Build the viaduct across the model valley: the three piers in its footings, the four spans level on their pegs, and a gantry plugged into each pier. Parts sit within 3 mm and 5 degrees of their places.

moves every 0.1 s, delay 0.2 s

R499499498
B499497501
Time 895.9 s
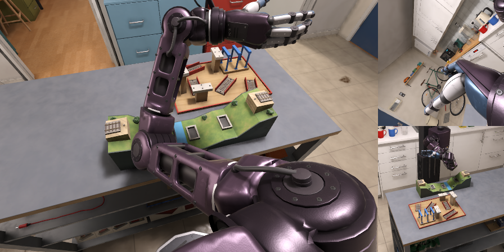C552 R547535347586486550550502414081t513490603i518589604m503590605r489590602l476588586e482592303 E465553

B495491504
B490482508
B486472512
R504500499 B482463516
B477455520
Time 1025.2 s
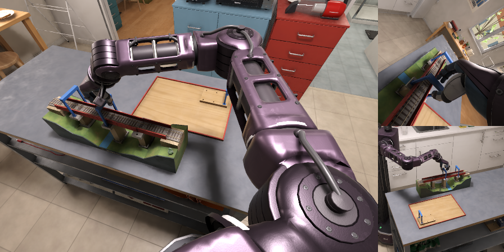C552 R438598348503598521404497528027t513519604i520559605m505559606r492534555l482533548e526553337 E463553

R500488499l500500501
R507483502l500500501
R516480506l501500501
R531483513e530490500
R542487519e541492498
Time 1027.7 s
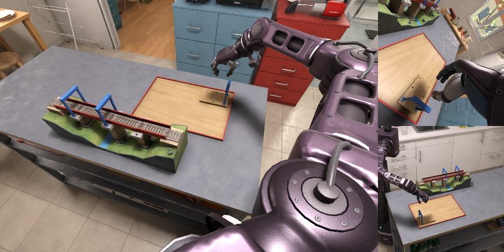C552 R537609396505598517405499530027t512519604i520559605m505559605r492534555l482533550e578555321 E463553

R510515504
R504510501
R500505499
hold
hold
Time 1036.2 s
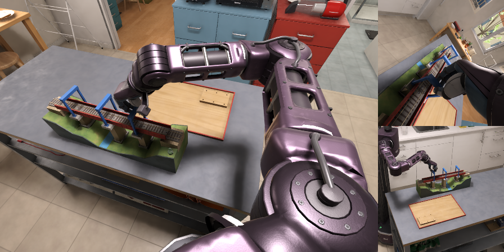C552 R463597339504598519404499526007t512529604i520549605m505548606r491536547l482535543e550557335 E463553

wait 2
Rt500510497i499497499m500493497
Rt500503499i500499500m500498499
R499500499t500499500i500501500m500501500
Rt500497500i500503500m500504500
Rt500495500i500506500m500507500
Rt500481500i500519500m500521499r500500503l500500502
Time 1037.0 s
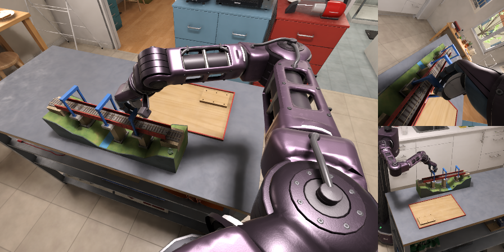C552 R463598339504598519404499526011t512527604i520550605m505550606r491536547l482535543e550558335 E463553

Ri500518500r500498505l500498504
Rr500499503l501497504
Ri500505500m500505500r500499504l501499504
Rr500499504l501500503
hold
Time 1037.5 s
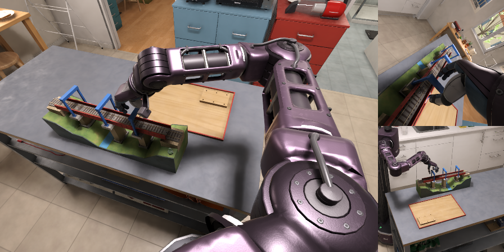C552 R463598339504598519404499526049t512508604i520570605m505570605r491535552l482533547e550558335 E463553

Rr500500502
Rr500500501
hold
R500497499
R500493499
R499486497
R495477493
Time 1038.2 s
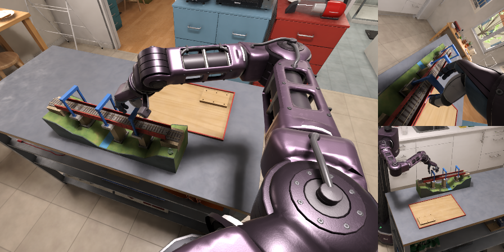C552 R463597339504598519404499526050t512508604i520570605m505571605r491534555l482533550e551557335 E463553

R490468488
R482464478
R475466469
R469471463e465453503
R468476461e463442498
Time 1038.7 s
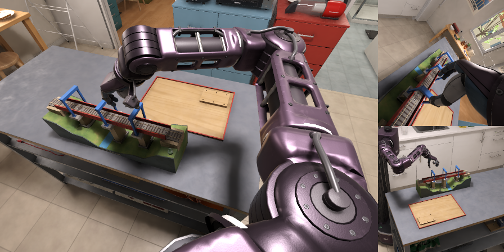C552 R457583332504598519404499526050t512508604i520570605m505571605r491534555l482533550e542551337 E463553

R470481463e464444493
R473487464e464461491
R478492472e470469490
R483497479e478477491
R489500487e487488495
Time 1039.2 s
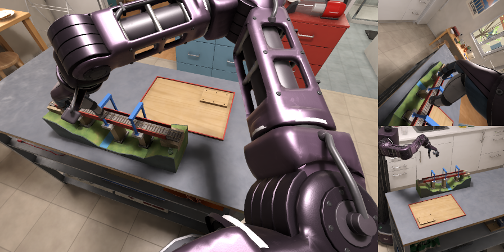C552 R444575316504598519404499526050t512508604i520570605m505571605r491534555l482533550e524528334 E463553

R494502492e492497498
Re497500500
R499501497
hold
hold
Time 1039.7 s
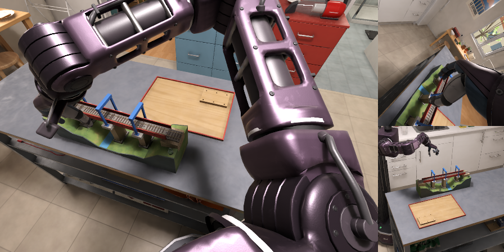C552 R441576312504598519404499526050t512508604i520570605m505571605r491534555l482533550e520526333 E463553

hold
hold
hold
hold
hold
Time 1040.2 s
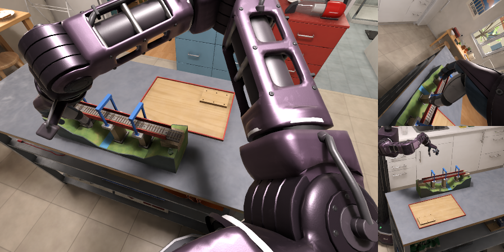C552 R441576312504598519404499526050t512508604i520570605m505571605r491534555l482533550e520526333 E463553

hold
hold
hold
hold
hold
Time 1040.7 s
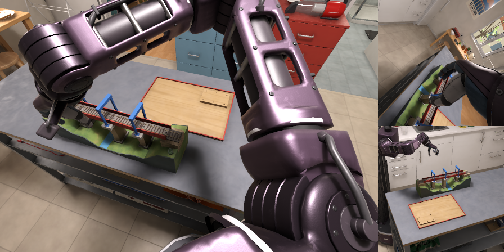C552 R441576312504598519404499526050t512508604i520570605m505571605r491534555l482533550e520526333 E463553

done
